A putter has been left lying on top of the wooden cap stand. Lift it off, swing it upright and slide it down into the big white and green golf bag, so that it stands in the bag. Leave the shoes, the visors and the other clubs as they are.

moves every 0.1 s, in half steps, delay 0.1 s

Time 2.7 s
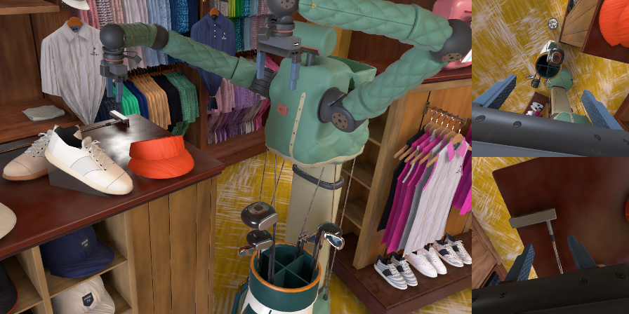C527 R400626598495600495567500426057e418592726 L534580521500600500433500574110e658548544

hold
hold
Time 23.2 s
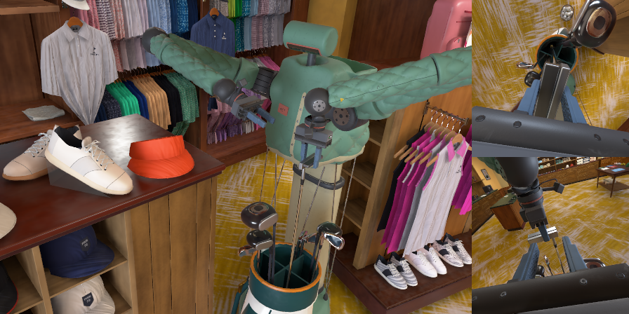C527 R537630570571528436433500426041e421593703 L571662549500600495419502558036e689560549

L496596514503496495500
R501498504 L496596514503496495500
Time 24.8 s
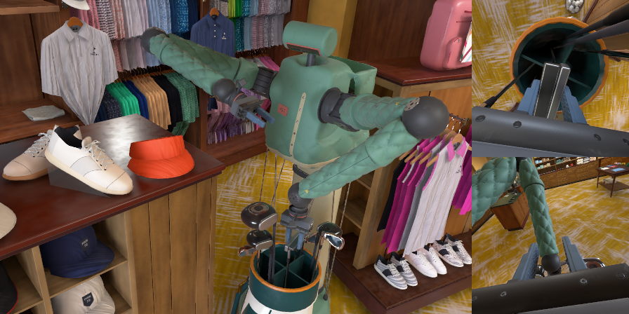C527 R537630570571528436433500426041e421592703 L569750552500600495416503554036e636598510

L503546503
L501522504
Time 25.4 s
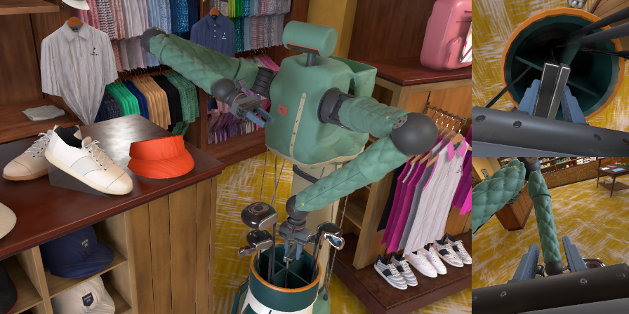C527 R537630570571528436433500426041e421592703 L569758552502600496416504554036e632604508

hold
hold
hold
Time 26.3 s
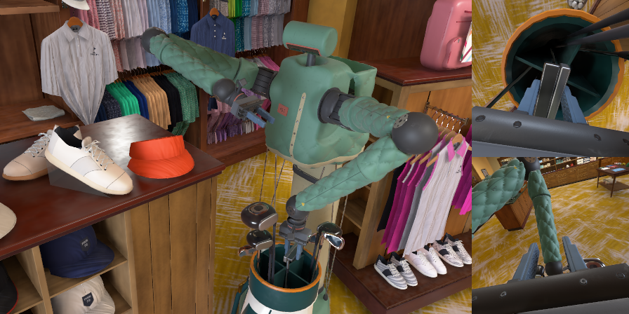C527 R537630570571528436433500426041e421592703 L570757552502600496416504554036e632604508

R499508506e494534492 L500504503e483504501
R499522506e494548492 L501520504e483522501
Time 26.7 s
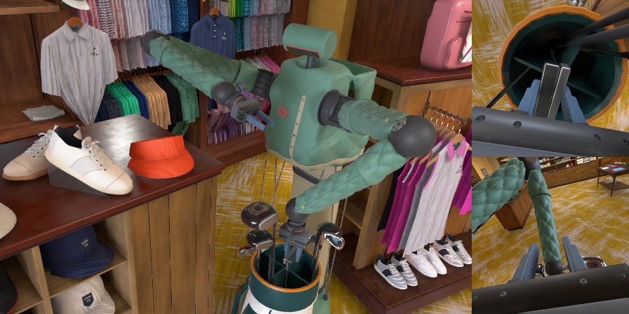C527 R537634570571528436433500426041e421595703 L569761552502600496416504554036e632606508

R500548503e494568490 L501546504e483546498
R501542504e494566492 L500540503e484542500
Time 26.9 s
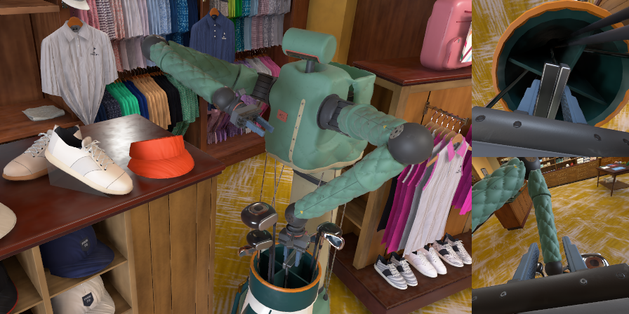C527 R537640570571528436433500426041e421600702 L569767552502600497416503554036e631612508

R502538506e494564492 L503534503e486538502
R502528506e495558494 L501524504e490528503
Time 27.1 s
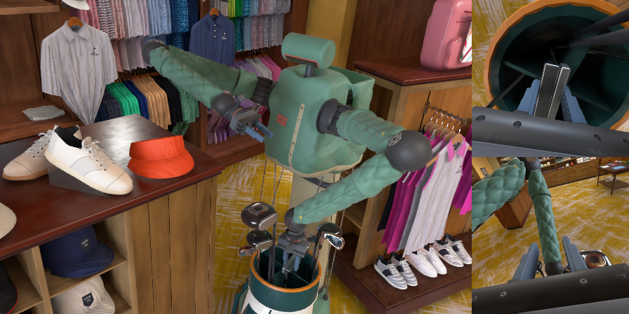C527 R537645569571528436433500426041e421605702 L569772552502600496416504554036e631617508

Le493516504
hold
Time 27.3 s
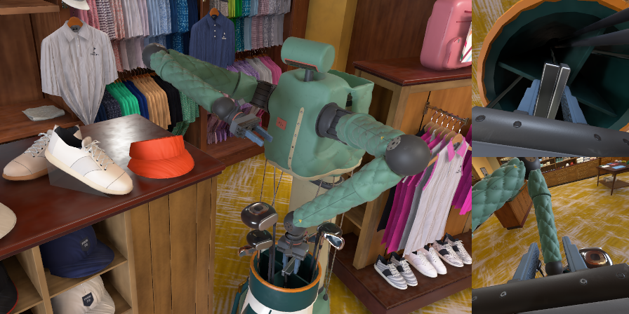C527 R537648570571528436433500426041e421609703 L569775552502600497416504554036e631620508

hold
hold
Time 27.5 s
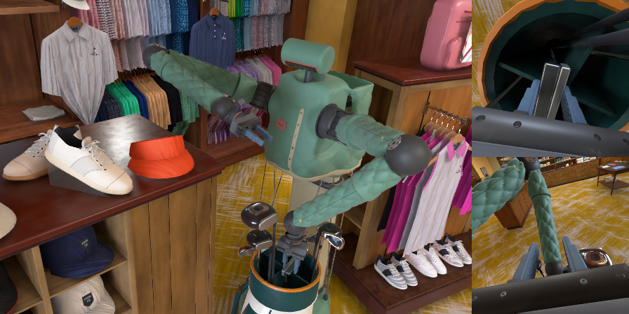C527 R537647570571528436433500426041e421610703 L569774552502600495416504554036e632621508

hold
L501496502497500500518
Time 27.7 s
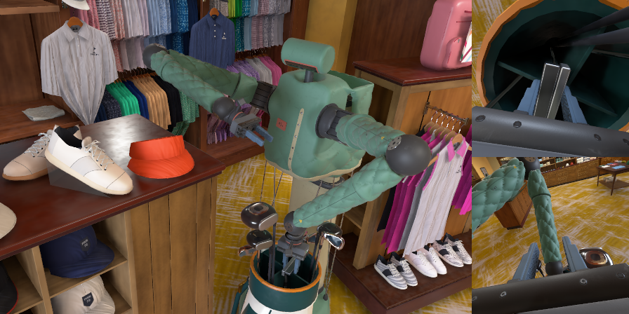C527 R537647570571528436433500426041e421610703 L569775552502600497416504554036e632621508

hold
L501496504
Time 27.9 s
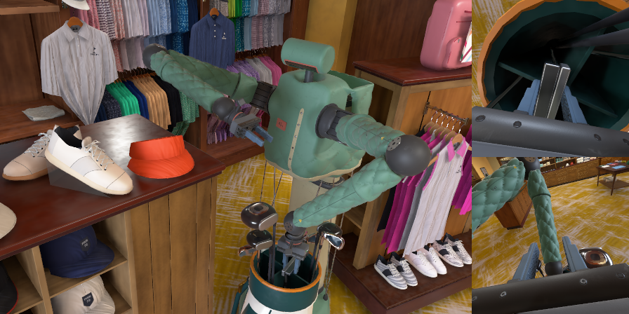C527 R537647570571528436433500426041e421610703 L569775552502600496416504554046e632621508

hold
hold
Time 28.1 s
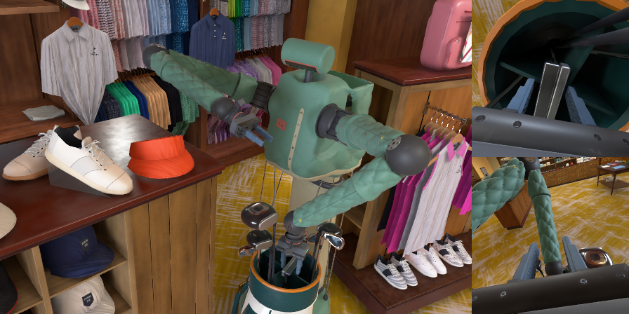C527 R537647570571528436433500426041e421610703 L569774552502600496416504554054e632621508

L501494502
L500488503
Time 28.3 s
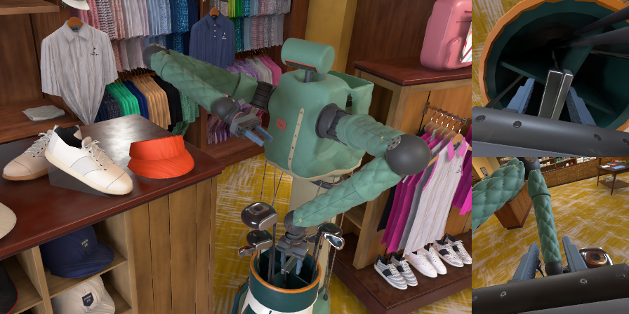C527 R537647570571528436433500426041e421610703 L569774552502600496416504554054e632620508

L500476503
L501460504
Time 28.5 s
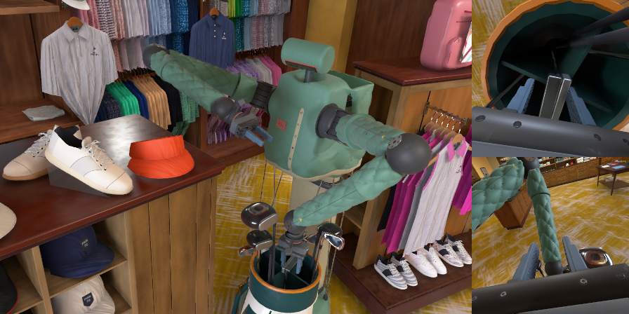C527 R537647570571528436433500426041e421610702 L569773552502600496416504554054e632620509

L502438506
L499420506
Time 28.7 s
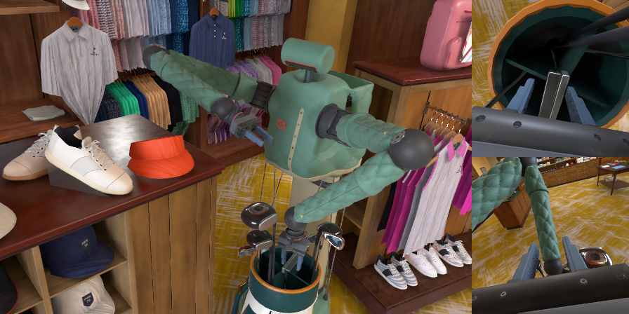C527 R537647569571528436433500426041e421610703 L569766552502600496416504554054e635614511

L498404504
L500394503
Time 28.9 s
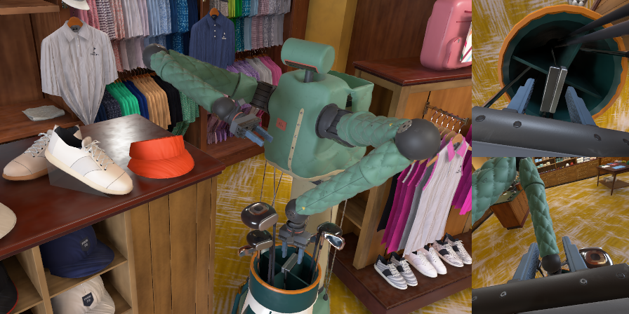C527 R537647570571528436433500426041e421610703 L569759553502600496416504554054e637610512

L500392503e534414544
L501388502
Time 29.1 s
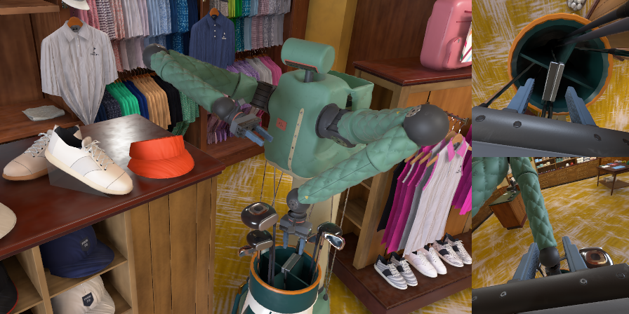C527 R537647570571528436433500426041e421610703 L569748553502600496416504554054e643601517

L500386503
L501390502
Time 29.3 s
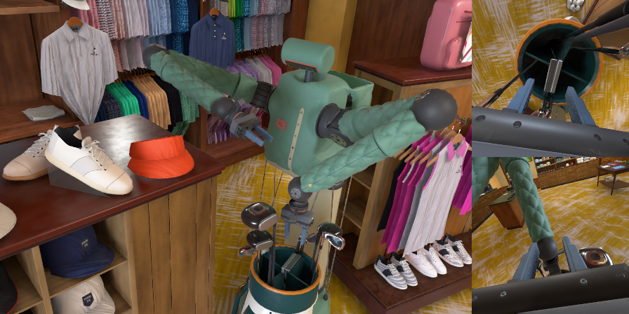C527 R537647570571528436433500426041e421610703 L569736552502600496416504554054e648592522

L500402503
L500418503
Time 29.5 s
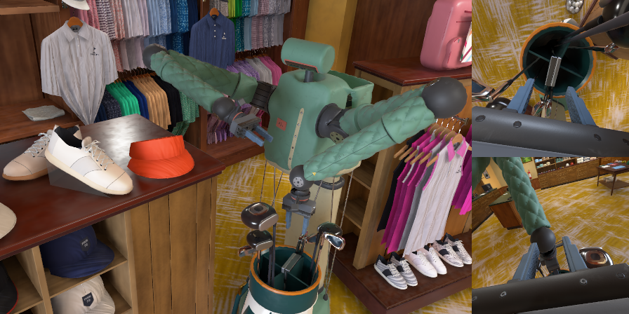C527 R537647570571528436433500426041e421610702 L569724552502600496416504554054e656585528

L500446503
L500470503
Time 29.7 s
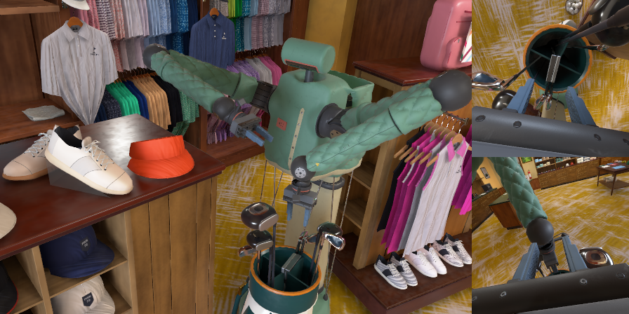C527 R537647570571528436433500426041e421610702 L569716553502600496416504554054e663580534

L500488500
hold
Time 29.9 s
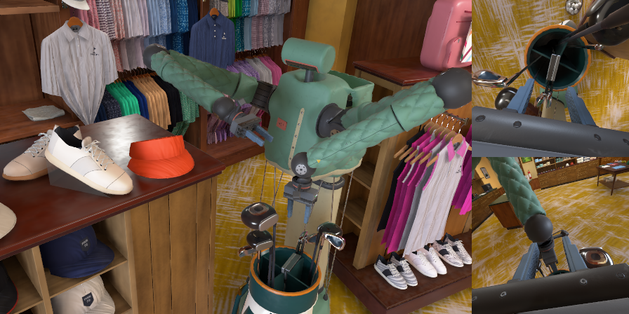C527 R537647570571528436433500426041e421610702 L569714552502600496416504554054e664579535

hold
hold
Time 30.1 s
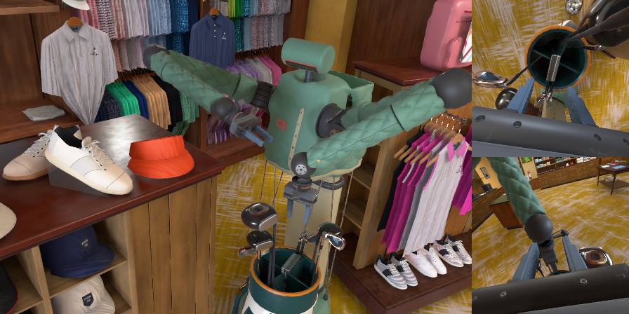C527 R537648569571528436433500426041e421610702 L569715552502600496416504554054e664579535

L502496506
hold
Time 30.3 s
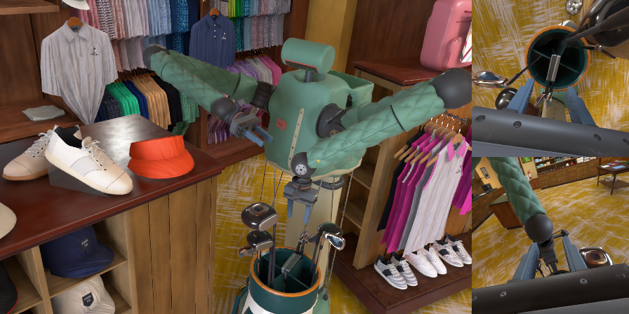C527 R537647570571528436433500426041e421610702 L569715552502600496416504554054e664579535

hold
L501500504
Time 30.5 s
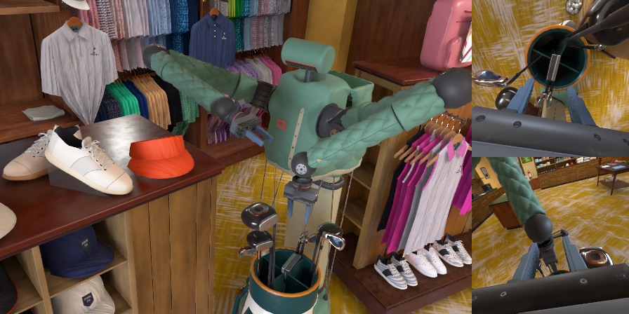C527 R537647570571528436433500426041e421610702 L570714553502600496416504554054e664579535

hold
L500498503
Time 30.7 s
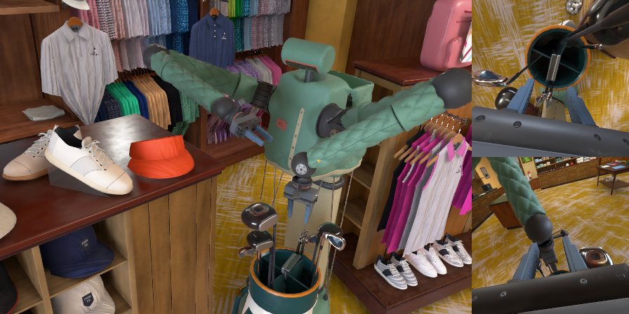C527 R537647570571528436433500426041e421610702 L570715553502600496416504554054e664579535

hold
hold
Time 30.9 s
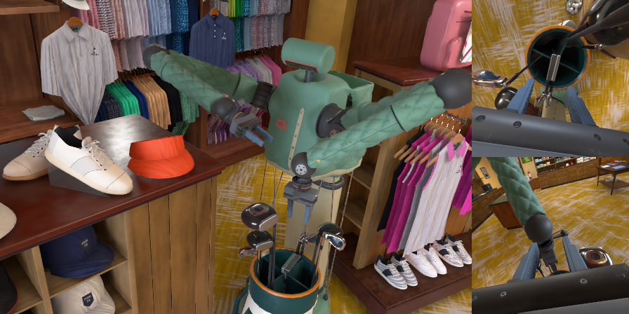C527 R537647570571528436433500426041e421610702 L569715553502600496416504554054e664579535

L501496504
hold
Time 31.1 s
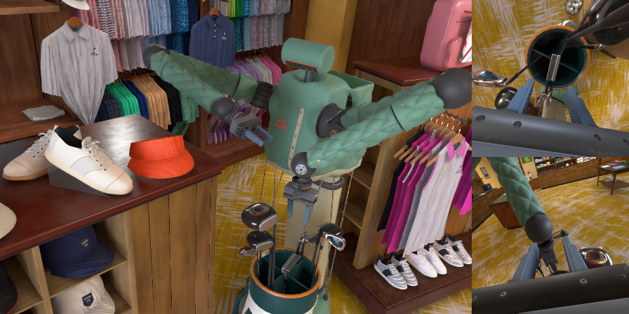C527 R537647570571528436433500426041e421610702 L569715553502600496416504554054e664579535

hold
hold
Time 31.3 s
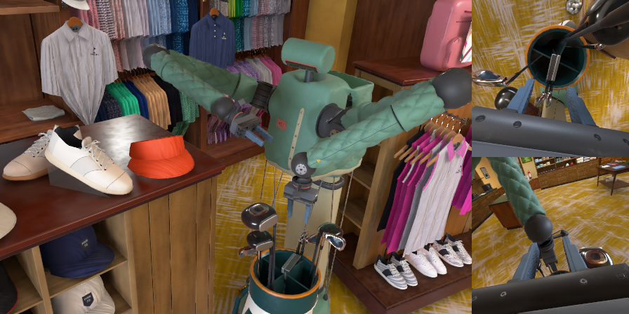C527 R537647570571528436433500426041e421610702 L569715553502600496416504554054e664579535

hold
hold
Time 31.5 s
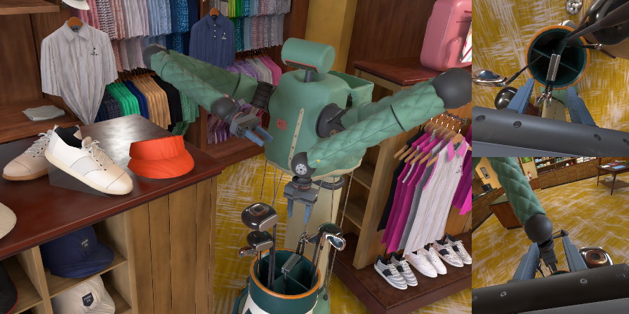C527 R537647570571528436433500426041e421610702 L569715553502600496416504554054e664579535

hold
hold
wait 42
done
